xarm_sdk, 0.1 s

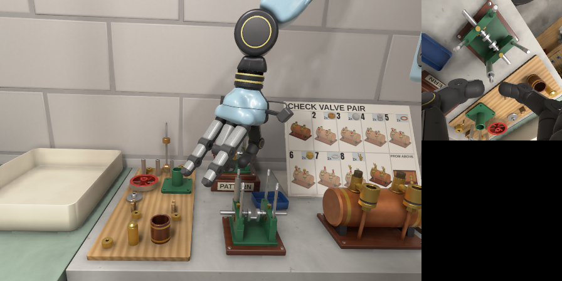R 457 416 154, -6 6 -100, -91 42 7, 20, tips 0 -23 158, 30 124 157, 0 20 160, -30 121 160. Base. Camera -63 310 376, 91 29 -29, 32 -95 4
arm.set_servo_cartesian([457.0, 416.2, 153.5, 175.7, 1.8, -114.7])
arm.set_gripper_position(110)
arm.move_thumb(0.0, -22.9, 157.9)
arm.move_index(30.3, 124.4, 157.3)
arm.move_middle(0.0, 20.2, 159.9)
arm.move_ring(-30.3, 121.2, 160.1)
base.move(0.0, 0.0, 0.0)

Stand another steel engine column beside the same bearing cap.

arm.set_servo_cartesian([473.7, 455.0, 155.3, 176.0, 3.5, -114.7])
arm.set_gripper_position(111)
arm.move_thumb(0.0, -23.2, 158.0)
arm.move_index(30.3, 123.6, 157.7)
arm.move_middle(0.0, 20.3, 159.9)
arm.move_ring(-30.3, 124.2, 157.1)
base.move(0.1, 0.0, 0.0)
